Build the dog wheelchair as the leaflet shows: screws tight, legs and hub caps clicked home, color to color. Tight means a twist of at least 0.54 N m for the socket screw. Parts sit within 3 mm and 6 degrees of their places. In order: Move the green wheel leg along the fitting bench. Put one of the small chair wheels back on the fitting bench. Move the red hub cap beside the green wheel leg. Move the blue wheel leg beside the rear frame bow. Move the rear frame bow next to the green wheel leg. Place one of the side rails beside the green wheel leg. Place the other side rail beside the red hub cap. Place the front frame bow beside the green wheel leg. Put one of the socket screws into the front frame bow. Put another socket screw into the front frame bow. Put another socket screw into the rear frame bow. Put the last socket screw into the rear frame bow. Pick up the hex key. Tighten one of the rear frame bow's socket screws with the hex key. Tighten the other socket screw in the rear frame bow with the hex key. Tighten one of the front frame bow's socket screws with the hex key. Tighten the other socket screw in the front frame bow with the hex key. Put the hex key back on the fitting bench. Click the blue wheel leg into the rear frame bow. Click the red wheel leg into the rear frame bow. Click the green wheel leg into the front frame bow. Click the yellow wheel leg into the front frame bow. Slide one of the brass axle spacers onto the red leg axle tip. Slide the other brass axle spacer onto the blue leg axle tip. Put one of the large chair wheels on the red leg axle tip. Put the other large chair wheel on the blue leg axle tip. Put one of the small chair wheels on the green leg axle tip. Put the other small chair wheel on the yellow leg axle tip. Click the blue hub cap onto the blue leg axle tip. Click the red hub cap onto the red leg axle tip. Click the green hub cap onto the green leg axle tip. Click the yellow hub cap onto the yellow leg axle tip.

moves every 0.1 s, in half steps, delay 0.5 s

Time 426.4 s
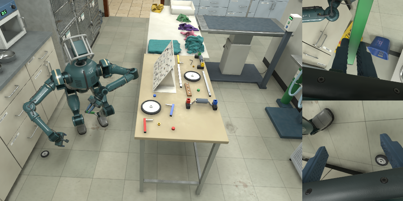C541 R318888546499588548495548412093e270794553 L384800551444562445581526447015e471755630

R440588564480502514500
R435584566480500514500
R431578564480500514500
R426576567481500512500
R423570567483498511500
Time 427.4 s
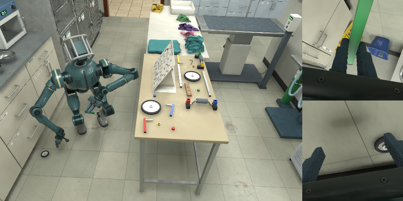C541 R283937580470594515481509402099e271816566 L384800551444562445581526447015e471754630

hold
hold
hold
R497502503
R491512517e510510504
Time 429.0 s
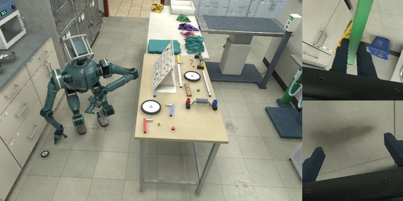C541 R266957603465594506484500401099e282833579 L384800551444562445581526447015e471754630

B504494500
B509488500
B513481500
B516475501
B519471501
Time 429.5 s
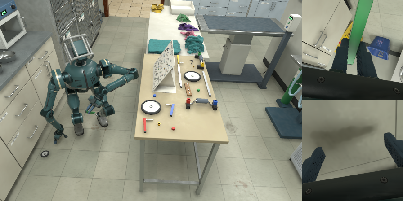C541 R266957602465594505485500401099e282833579 L384800551444561445581526447015e471754630

B522468500
B524466500
B523465500
B523466501
B521469500
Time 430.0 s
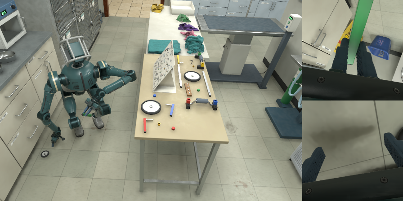C541 R260957591465594505485500401099e277833568 L378800540444561445581526447015e465754619

B519473500
B516477500
B512482501
B507488500
B503495500
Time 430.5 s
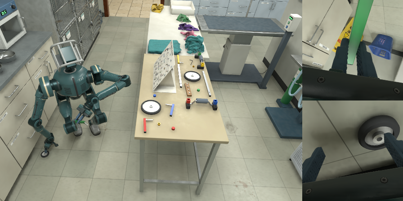C541 R249957570465594505485500401099e266833548 L367800518444562445581526447015e455754599

hold
hold
hold
hold
R500518503
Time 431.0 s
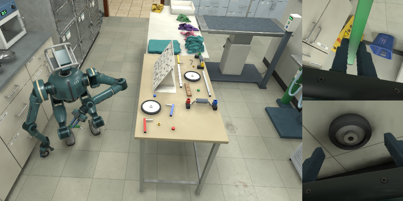C541 R246957562465594505485500401099e262833539 L363800511444562445581526447015e450754590

R497534506e509526541
R496536507500502500500e509526547
R493530504e511522540
R494526503e514520537
R493520501e511516534
R494512500
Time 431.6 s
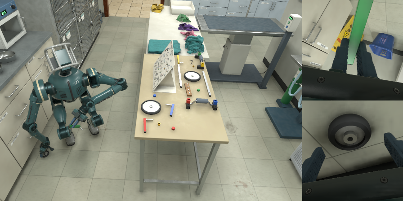C541 R246959563465594505485500401099e263836543 L364800511444562445581526447015e450754590

R499504499
hold
R500500500500500500460
R500500500500500500460
R500500500500500500460
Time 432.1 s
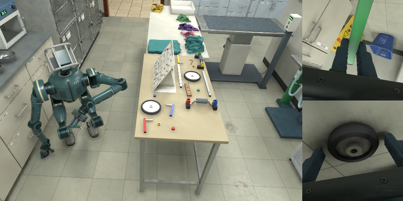C541 R244967564465594506484500401099e266840552 L364800511444562444581526447015e450754590

R500500500500500500460
R500500500500500500460
R500500500500500500490
R500500500500500500490
R500500500500500500490
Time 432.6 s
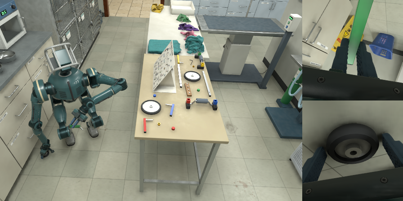C541 R244967564465594505484500401080e266840552 L364800511444562444581526447015e450754590

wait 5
Re490498507
Re483498511
R497500500e481498512
Re484500513
Re486500514
hold
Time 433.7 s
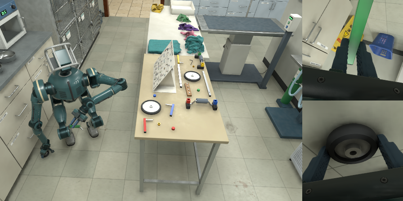C541 R244967564465594506484500401078e265840553 L364800511444562445581526447015e450754590

R501492501e480492503
R504480501
R507470499
R511466497
R514466497
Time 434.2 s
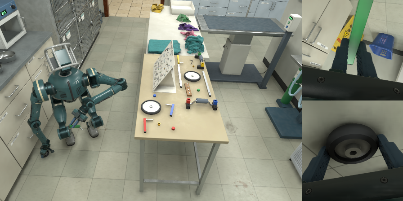C541 R244967564465594505484500401078e262840556 L363800511444562445581526447015e450754590

R513470499
R508480500
R503492500
hold
R500500500
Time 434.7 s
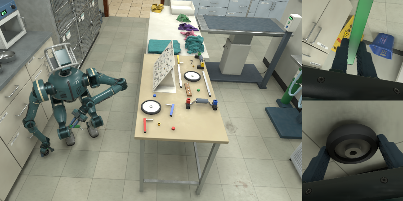C541 R246959563466594505484500401078e252834550 L364800511444561444581526447015e450754590

hold
B505500500
B517501500
B533501500
B546501500
B550500500
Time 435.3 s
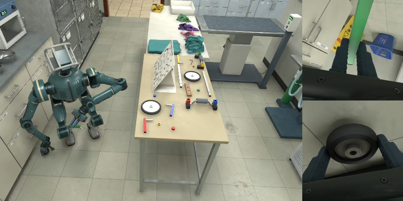C541 R247956563466594505484500401078e250833549 L363800511444562445581526447015e450754590

B547500499
B536500499
B520501500
hold
hold
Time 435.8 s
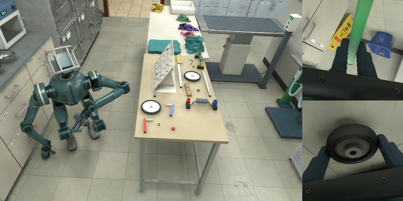C541 R256956548466594506484500401078e259833533 L372800495444562445581526447015e459754575

hold
hold
hold
hold
R500498500 L500498500
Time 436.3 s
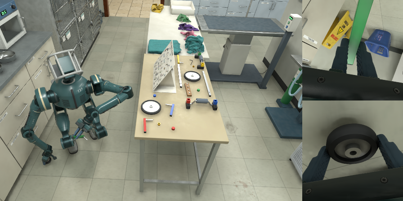C541 R261956539466594506484500401078e264833524 L377800487444561445581526447015e464754566

R500492500e500492500 L500492500e500492500
R500484500e500484500 L500484500e500484500
R499476499e501476501 L500476500e500476500
R500468500e501468501 L500468500e500468500
R500460500e500460500 L500460500e500460500
R500454500e497456497 L500454500e500456500
R499448499e492450494 L500448500e500454503
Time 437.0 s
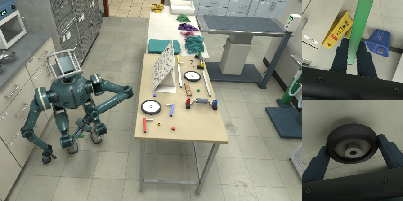C541 R261955539466594506484500401078e264831524 L377799487444562445581526447015e464753566

R500450500e493452496 L500450500e500454503
R500456500e499458499 L500456500e500456500
R500458500e500458500 L500458500e500458500
R500456500e500456500 L500456500e500458500
R500456500e500456500 L500456500e500456500
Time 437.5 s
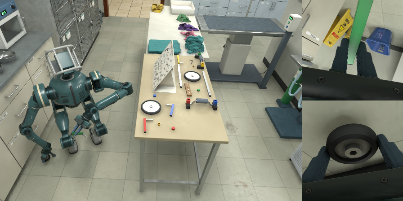C541 R261945539466594506484500401078e263820524 L377789487444562445581526447015e464742566

R500458500e500458500 L500458500e500458500
R500460500e500460500 L500458500e500458500
R500462500e501462501 L500462500e500460500
R501462501e501462501 L500462500e500460500
R500460500e501460501 L500462500e500462500
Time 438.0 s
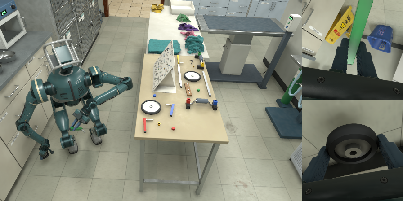C541 R261932539466594505484500401078e263808523 L377776487444562445581526447015e464730566

R500458500e500458500 L500458500e500460500
R500458500e500458500 L500458500e500458500
R500458500e499458499 L501458501e501458501
R500458500e500458500 L500458500e500458500
R500456500e500458500 L500456500e500456500
